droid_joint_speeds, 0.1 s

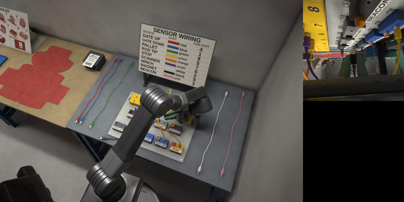R joints 29 57 64 37 104 -142, 502 -151 940, -25 81 -53, -95 -30 0, 13. Torso joints 463. Base. Camera -119 -367 2116, 49 24 -84, 34 -94 -6

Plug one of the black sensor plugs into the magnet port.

[-0.02, 0.15, 0.04, -0.01, -0.17, -0.11, 1.00, 0.000, 0.000, 0.000, 0.00]
